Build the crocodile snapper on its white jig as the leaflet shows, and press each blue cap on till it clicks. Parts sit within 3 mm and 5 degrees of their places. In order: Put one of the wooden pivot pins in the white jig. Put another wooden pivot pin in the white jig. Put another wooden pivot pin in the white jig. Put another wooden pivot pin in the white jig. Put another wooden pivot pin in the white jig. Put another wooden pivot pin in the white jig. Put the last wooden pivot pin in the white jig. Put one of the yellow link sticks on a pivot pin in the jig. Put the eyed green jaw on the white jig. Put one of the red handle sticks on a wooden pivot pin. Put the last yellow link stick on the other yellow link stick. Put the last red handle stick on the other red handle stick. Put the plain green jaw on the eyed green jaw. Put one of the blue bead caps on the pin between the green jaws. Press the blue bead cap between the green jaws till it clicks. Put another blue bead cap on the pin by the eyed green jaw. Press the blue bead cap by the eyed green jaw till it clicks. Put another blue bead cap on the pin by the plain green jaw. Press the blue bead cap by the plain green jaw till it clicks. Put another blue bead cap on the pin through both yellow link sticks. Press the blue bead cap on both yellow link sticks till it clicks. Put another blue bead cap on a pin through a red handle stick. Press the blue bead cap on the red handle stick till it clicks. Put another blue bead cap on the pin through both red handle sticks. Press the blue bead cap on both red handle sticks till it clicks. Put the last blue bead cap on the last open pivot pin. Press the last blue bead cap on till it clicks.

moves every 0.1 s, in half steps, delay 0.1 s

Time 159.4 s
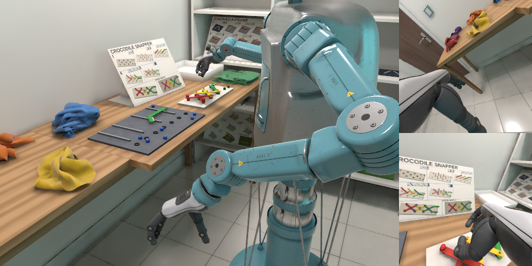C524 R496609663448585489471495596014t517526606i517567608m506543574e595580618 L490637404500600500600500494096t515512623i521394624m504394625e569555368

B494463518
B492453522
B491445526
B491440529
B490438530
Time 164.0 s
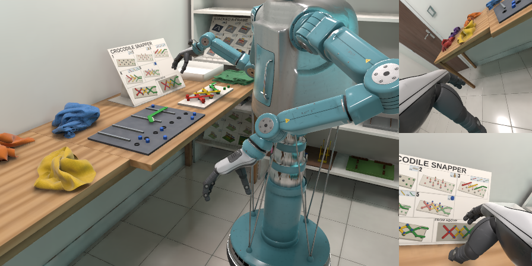C524 R470610693457587478447495585068t515507624i524590626m507590625e567599662 L520637449500600500599500515096t515512623i521394624m504394625e604555429

R472512398507482485500t500512500i500489500m500488500
R472514395508482483500t500510500i500489500m500488500
R472516395510480485500t500509500i500488500m500488500
R471518396510480485500t500499500i500499500m500499500
R471520396513480484500t500505499i500497499m500497499
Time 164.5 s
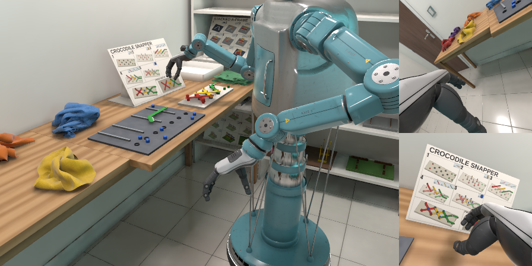C524 R463613666473594480434497575033t515523625i524572626m507571625e558600659 L520637449500600500599500515096t515512623i521394624m504394625e604555429

R472520395513478484500t500502500i500496500m500497500
R472520395513478484500t500502500i500496500m500497500
R472518395513480487500i500499500
R472518395513480487500t500501500i500499500m500499500
R473518393513480487500t500505499i500497499m500497499
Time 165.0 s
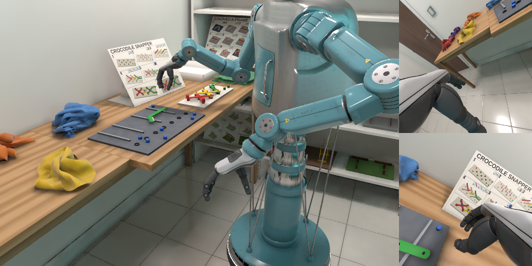C524 R457618642487598487422498563029t515525624i524570625m507569625e547601653 L520637449500600500599500515096t515512623i521394624m504394625e604555429

R474518399512482489500t500501500i500499500m500499500
R476520403512484492500t500504499i500498499m500498499
R478524416511486493500t500498501i500500501m500501501
R483524429507490495500e470496460
R486526447504492495500e481498472
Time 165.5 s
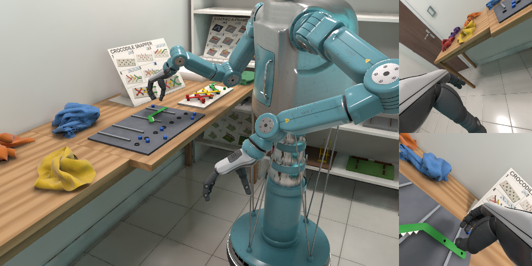C524 R451624615498600498413499549025t515527624i524568625m507568625e532602637 L520637449500600500599500515096t515512623i521394624m504394625e604555429

R492526465t500499500e491500480
R497520482500498500500
R498508493
hold
hold
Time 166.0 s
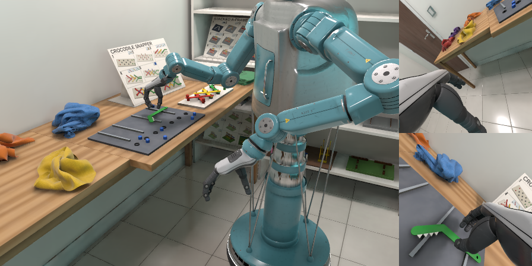C524 R449629608500600500412500547027t515525625i524568626m507568626e531602634 L520637450500600500599500515096t515512623i521394624m504394625e604554429

R500512500502500501500
R498524499
R498532499503500500500
R500532500
R500526500
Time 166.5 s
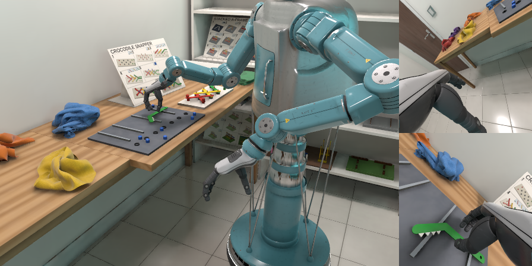C524 R449633608499600501412499547027t515525625i524568626m507568626e532602634 L520637449500600500599500515096t515512623i521394624m504394625e604554429

R500518500
R500510500
hold
hold
hold
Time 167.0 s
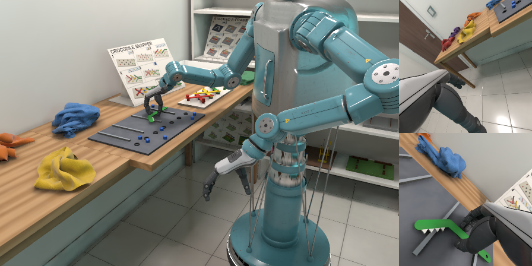C524 R449637608499600501412499547027t515525625i524568626m507568626e533603633 L520637449500600500599500515096t515512623i521394624m504394625e604554429

hold
hold
R501500498
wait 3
Rt500506500i500493500m500494500
hold
Rt500506500i500493500m500494500
Rt500505500i500493500m500494500
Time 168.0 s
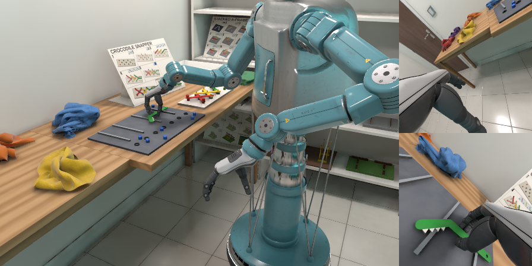C524 R449637608499600501412499547017t515530625i524562626m507563626e533603633 L520637449500600500599500515096t515512623i521394624m504394625e604554429

Rt500500499i500498499m500494499
Rt500504499i500496499m500498499
R500500500t501509497i499496498m500498498
Rt501512497
R500492500t501510497i499496498m499497498
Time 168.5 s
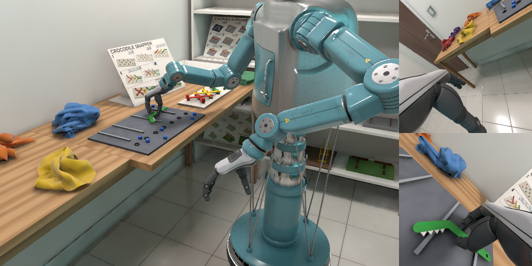C524 R449637608499600501412499547014t515531624i524559626m507561625e533603633 L520637449500600500599500515096t515512623i521394624m504394625e604554429

R500482500t501509498
R502466504500498500500i499495498
R507452508500496500500
R520448524500488500500
R536456545500474500500
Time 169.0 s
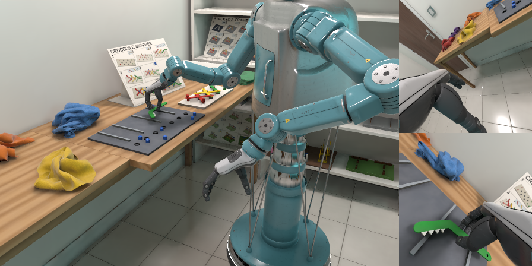C524 R450629609499600501410499545014t515531624i524560625m506561625e533602636 L520637449500600500599500515096t515512623i521394624m504394625e604554429

R548470562500466500500
R549482563498464499500
R547488559498462499500e555474594
R546492555500462500500
R546496555501462498500
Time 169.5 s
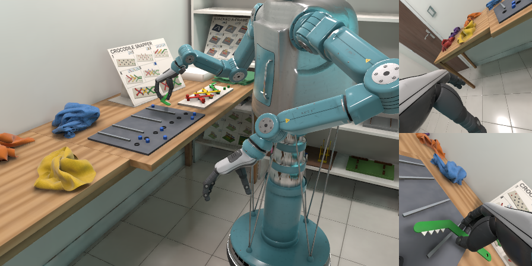C524 R462623624499600501401499515014t515531624i524560625m506561625e547597660 L520637449500600500599500515096t515512623i521394624m504394625e604555429

R544500554500462497500
R541500551498462499500
R539500550498462499500
R539500550500462500500
R538500549500462500500
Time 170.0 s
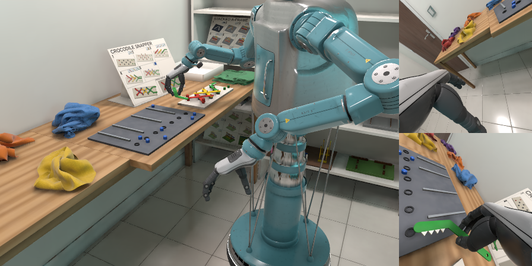C524 R473622638499600500402499480014t515531624i524560625m506561625e562584678 L520637449500600500599500515096t515512623i521394624m504394625e604555429

R539500547500462500500
R539500547500462497500
R536502547500462497500
R536502547500462500500
R538500546500462500500
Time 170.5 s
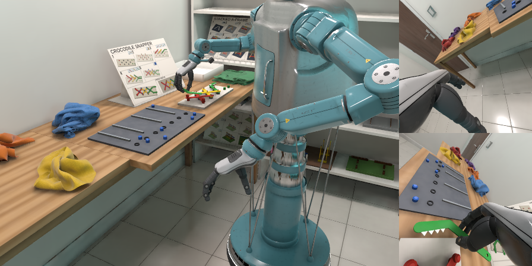C524 R483623650499600500415499448014t515531624i524560625m506561625e572571686 L520637449500600500599500515096t515512623i521394624m504394625e604555429

R538500546501462498500
R538500546501462498500
R538500546500462500500
R538500546500462500500
R538502546501462498500
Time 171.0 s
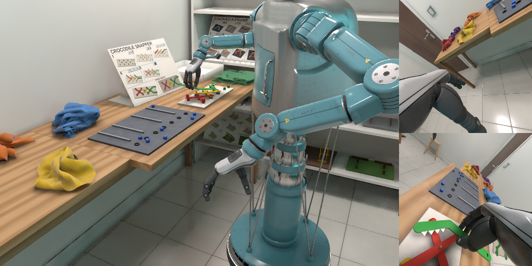C524 R492622661499600500435499424014t515531624i524560625m506561625e576568686 L520637449500600500599500515096t515512623i521394624m504394625e604555429

R538500546501460498500
R538500549501460498500
R538500549501462498500
R539502550501462498500
R542502550501462498500
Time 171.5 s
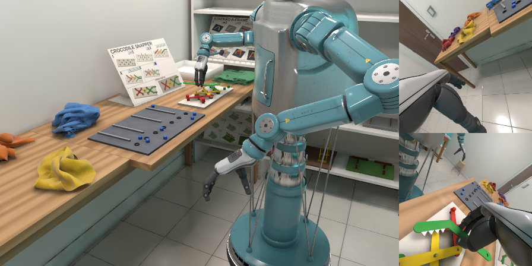C524 R503622675499600500468499405014t515531624i524560625m506561625e576566687 L520637449500600500599500515096t515512623i521394624m504394625e604555429

R541500551501462498500
R542500552501462498500
R543504555501462498500
R546508558501462498500
R547510559501462498500
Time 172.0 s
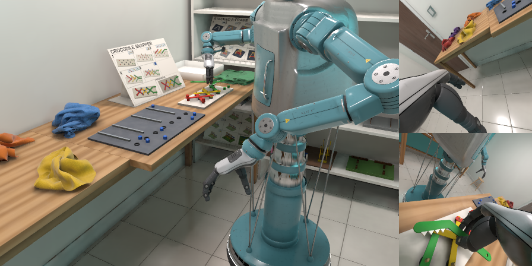C524 R514623688499600499502499400014t515531624i524560625m506561625e574563689 L520637449500600500599500515096t515512623i521394624m504394625e604555429

R549516557501464498500
R544522554501468498500
R531526541503476500500e489488504
R517528524503488500500e490492502
R508522509501494498500
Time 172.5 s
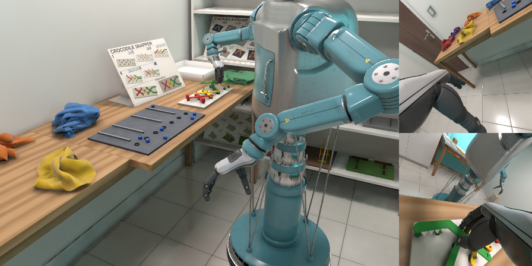C524 R524628701500600500529500404014t515531624i524560625m506561625e571560690 L520637450500600500599500515096t515512623i521394624m504394625e604554429

R503512503
hold
hold
hold
Rt502509497i499496499m500497499
hold
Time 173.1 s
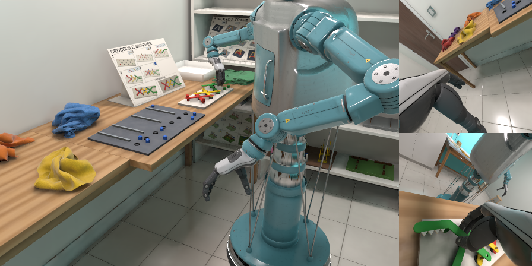C524 R525630702500600500530500405014t515531624i524560625m506561625e570560690 L520637449500600500599500515096t515512623i521394624m504394625e604554429

hold
Rt502508498
Rt501508498
hold
hold
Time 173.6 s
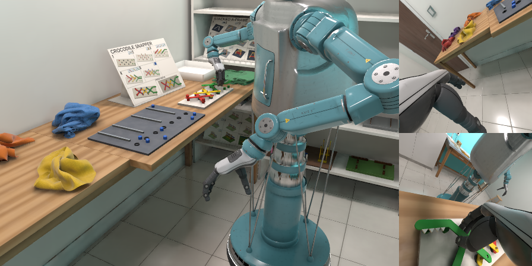C524 R525630702500600500530500405014t516532624i524560626m506561625e570560690 L520637449500600500599500515096t515512623i521394624m504394625e604554429

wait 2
R497504500500500497500
R494508501498502493500
hold
R499502502
hold
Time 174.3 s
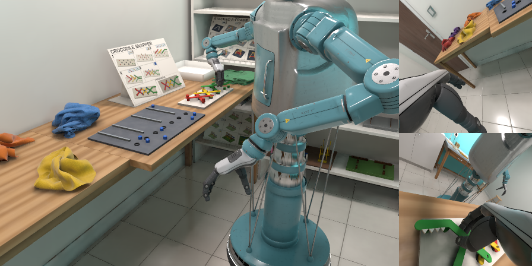C524 R525631702503600499529498404014t516532624i524560626m506561625e567560690 L520637449500600500599500515096t515512623i521394624m504394625e604554429

hold
hold
R500500500500498500500
R500502500498498499500
R500506500
R500510500
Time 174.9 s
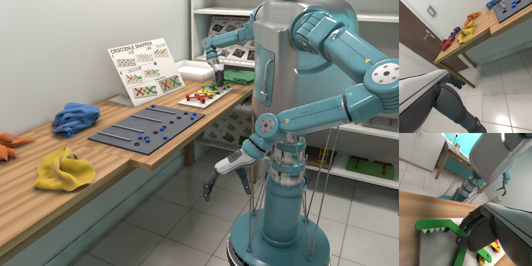C524 R525632702504600498530497405014t516532624i524560626m506561625e566560690 L520637449500600500599500515096t515512623i521394624m504394625e604554429

R500512500500500503500
R500514500499500504500
R500514500
R500512500
hold
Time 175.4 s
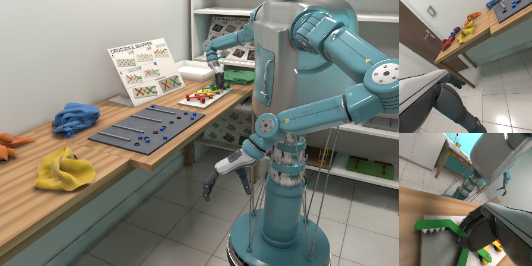C524 R525635702502600498530497405014t516532624i524560626m506561625e566562690 L520637449500600500599500515096t515512623i521394624m504394625e604554429

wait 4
Rt500504499i500498499m500498499
Rt500501500i500499500m500499500
Rt500499500i500501500m500501500
Rt500498500i500502500m500502500
Rt500498500i500503500m500503500
Rt500497500i500503500m500503500
Rt500497500i500506500m500505500
Ri500504500
hold
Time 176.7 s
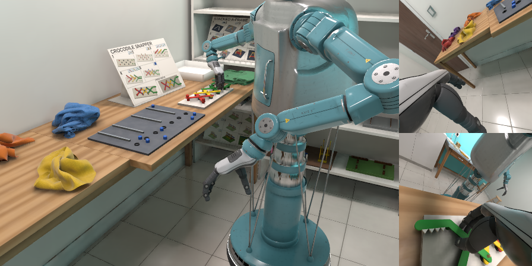C524 R525635702502600498530497405024t515527624i524567626m506566625e566562690 L520637449500600500599500515096t515512623i521394624m504394625e604554429

Rt500499500
R500492500
R500478500
R496462492
R492452475500502500500
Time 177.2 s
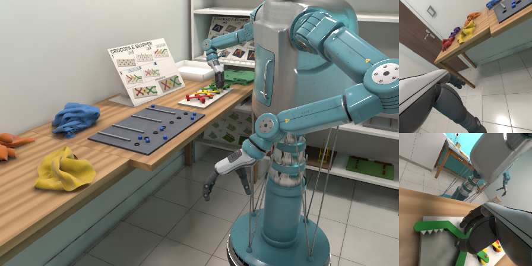C524 R524631702502600498530497405026t515526624i524568626m506568625e568561690 L520637450500600500599500515096t515512623i521394624m504394625e604554429

R483452448500504500500
R475462420500506500500e527500499
R468474402500506500500
R465484394499508502500
R463490390499510502500
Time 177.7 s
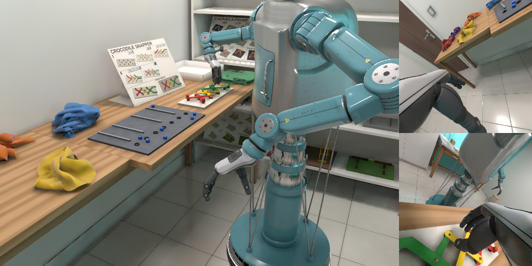C524 R518622681501600499525499403026t515526624i524568626m506568625e574561690 L520637449500600500599500515096t515512623i521394624m504394625e604555429

R461496389499510502500e488506498
R461500389499510502500e477500502
R461502389499510502500
R463502390499510502500
R461500389499512502500
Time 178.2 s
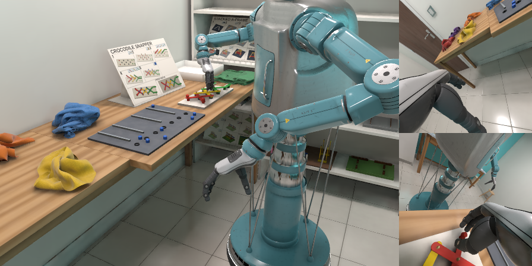C524 R508622652501600500517500401026t515526624i524568626m506568625e567561690 L520637449500600500599500515096t515512623i521394624m504394625e604555429

R462500392499510502500
R464500399499510502500
R466504405499510502500e444520486
R464510404499510502500e454566468
R464516404499508502500
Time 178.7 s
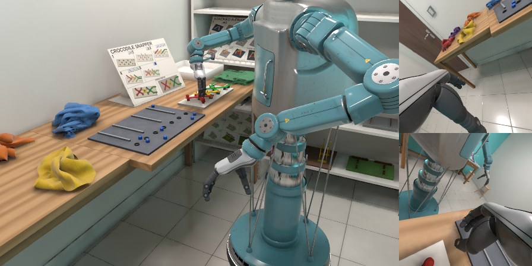C524 R499623626501600500508500400026t515526624i524568626m506568625e552565687 L520637450500600500599500515096t515512623i521394624m504394625e604554429

R468520415
R477522433499504502500
R486526457
R492524475
R496514489
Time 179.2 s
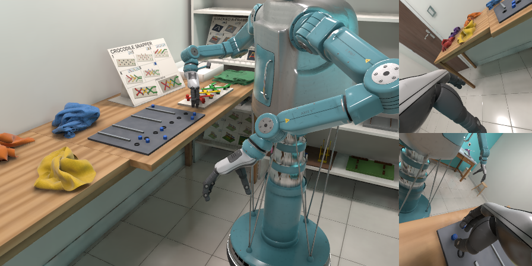C524 R494628610501600500505500400026t515526624i524568626m506568625e545579678 L520637449500600500599500515096t515512623i521394624m504394625e604554429

hold
hold
R500512500502502501500t500501500i500498500m500499500
R500524500t500502500
R500532500t501506499i499496499m500497499
R500532500t500501500i500498500m500499500
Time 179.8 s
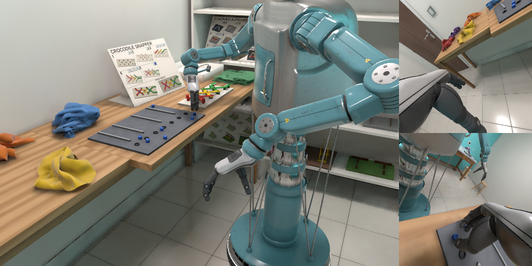C524 R493632610500600500504500400024t515527624i524566626m506567625e545581677 L520637449500600500599500515096t515512623i521394624m504394625e604554429

R500526500t500503499i500497499m500498499
R502518501t500499500i500501500m500500501
Rt500499501
R500504500
hold
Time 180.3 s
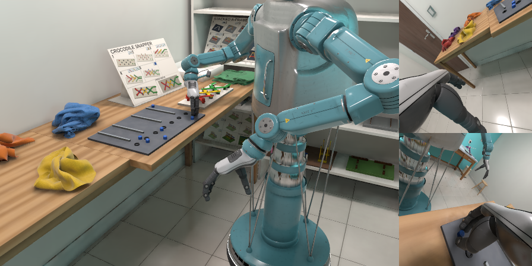C524 R494637610500600500504500400021t515529624i524565625m506566626e546582676 L520637449500600500599500515096t515512623i521394624m504394625e604554429

hold
hold
Rt500506499i500496500m500494499
hold
Rt500505500i500495500m500495500
Rt500503500i500495500m500496500
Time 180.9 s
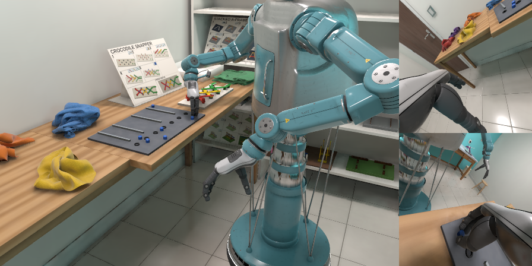C524 R493637610500600500504500400012t515534624i524561625m506560625e546582676 L520637449500600500599500515096t515512623i521394624m504394625e604554429

Rt500503500i500495500m500496500
Rt499500500i500495500m500495500
Rt500502499i500499499m500499499
Rt500507498i499498499m500499499
Rt501510497m500499498
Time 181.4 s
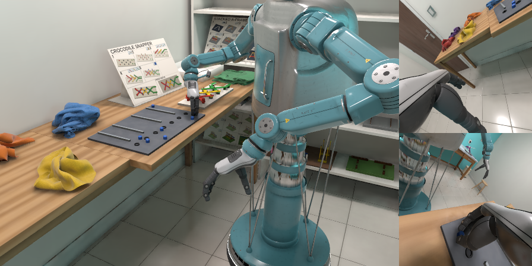C524 R493637610500600500504500400008t515534624i524558625m506558625e546582676 L520637449500600500599500515096t515512623i521394624m504394625e604554429

Rt501508498i499497499m500498499
R500492500m500496498
R500478500i500495498
R497464507
R491454524
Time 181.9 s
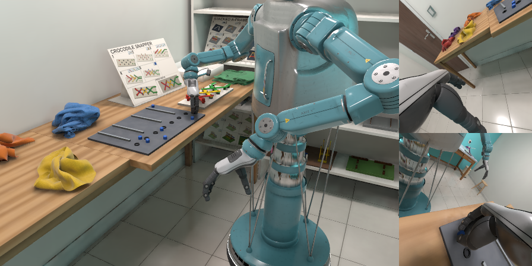C524 R493633611500600500504500400007t515535624i524558625m507558625e546580677 L520637449500600500599500515096t515512623i521394624m504394625e604554429

R482454547500502500500
R472460575500504500500
R467470594498504499500
R465480603498504499500
R469488609501506498500
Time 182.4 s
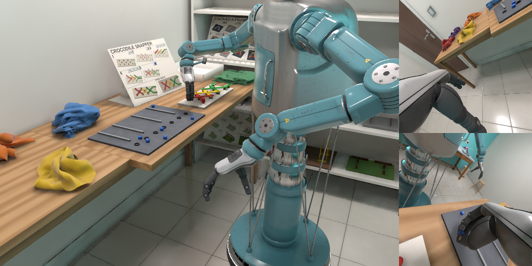C524 R486624630500600500501500400007t515535624i524557625m507558625e546570684 L520637449500600500599500515096t515512623i521394624m504394625e604554429

R476494612503506500500
R488498614502506501500
R499500612500506500500
R515500612500506500500
R528500608501506498500
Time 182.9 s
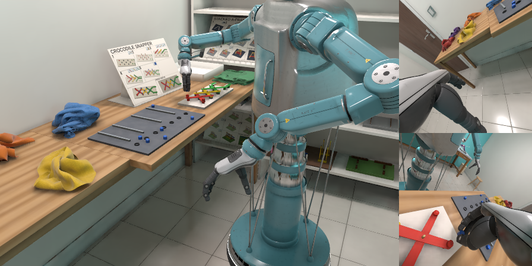C524 R484623660500600499496499400007t515535624i524557625m507558625e551561688 L520637449500600500599500515096t515512623i521394624m504394625e604554429

R545500603503506500500
R557500598503508500500
R568502591501506498500
R576504584501506498500
R581506578t502508498i499497499m500497499
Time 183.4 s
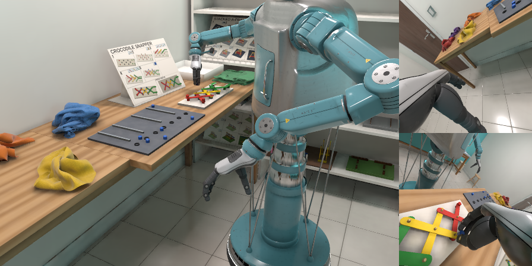C524 R499623685499600500490500401007t515535624i524557625m507558625e564559691 L520637449500600500599500515096t515512623i521394624m504394625e604554429

R581510571501504498500
R575514560501504498500
R563516549501504498500
R548518533
R528524520
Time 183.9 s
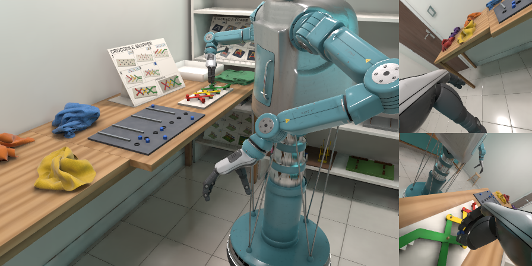C524 R517626700499600500487500401007t516536624i524558625m507558625e575563689 L520637449500600500599500515096t515512623i521394624m504394625e604554429

R512522510
hold
hold
hold
R498504499
R498506499
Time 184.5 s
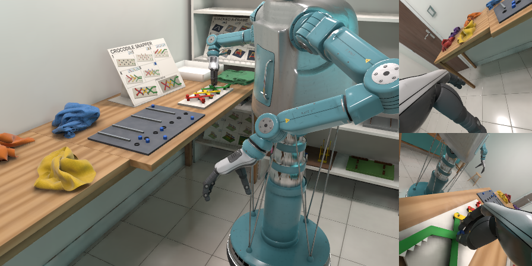C524 R519629701500600500487500401007t516536624i524558625m507558625e574563689 L520637449500600500599500515096t515512623i521394624m504394625e604554429

R498504499498502499500
hold
R500500500
hold
hold
R500506500502498501500
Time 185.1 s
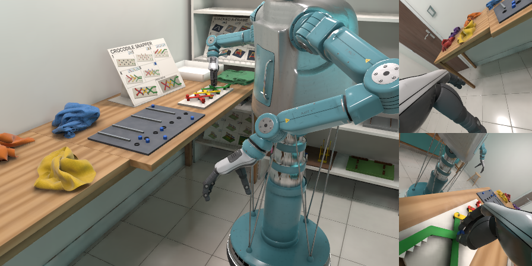C524 R518630701500600500486500401007t516536624i524558625m507558625e574564689 L520637449500600500599500515096t515512623i521394624m504394625e604554429

R500512500
R500514500
R500508500
R500504500
hold
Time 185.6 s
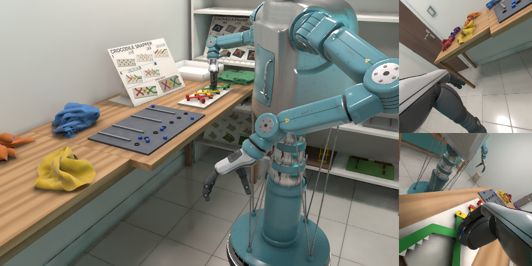C524 R518632701500600500487500401007t516536624i524558625m507558625e573564689 L520637449500600500599500515096t515512623i521394624m504394625e604554429

hold
Rt501505498i499497499m499498499
Rt500502500i500499500m500499500
Rt500499500i500501500m500501500
Rt500499500i500501500
Rt500498500i500502500m500502500
Ri500502500m500502500
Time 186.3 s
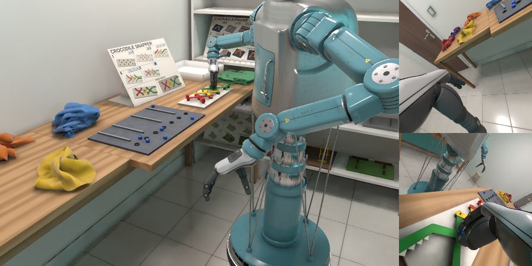C524 R518632701500600500487500401010t516534624i524560625m507559625e573564689 L520637449500600500599500515096t515512623i521394624m504394625e604554429

hold
Rm500501500
Rt500499500m500501500
R500494500
R501488498t499499500e503486505
R501490498e501488506
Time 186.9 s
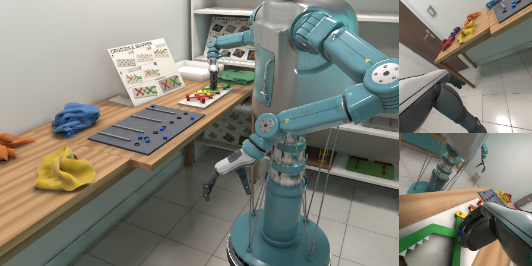C524 R518631701500600500487500401014t516532624i524561625m507561625e574563689 L520637449500600500599500515096t515512623i521394624m504394625e604554429

Re499498502
R499498502500500500500
hold
R500500500
Rt500505500i499495500m500495500
hold
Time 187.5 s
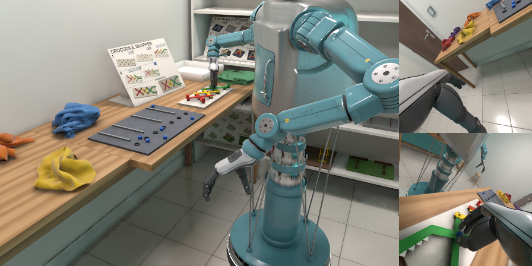C524 R518630701500600500487500401014t515532624i524561625m507561625e574563689 L520637449500600500599500515096t515512623i521394624m504394625e604554429

Rt500505500i500495500m500495500
Rt500505500i500495500m500495500
Rt500500499i500494500m500499500
Rt500506498i499497499m499497499
Rt501508497i499498498m499497498
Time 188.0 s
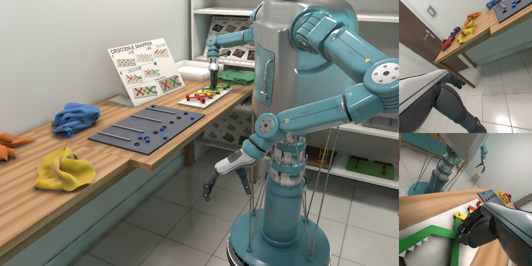C524 R518630701500600500487500401004t515536625i524554626m507556626e574563689 L520637449500600500599500515096t515512623i521394624m504394625e604554429

Rt501508498i499498498m500496498
R500506500i499497499
R500512500498500499500t500505499
R500520500
R502526501
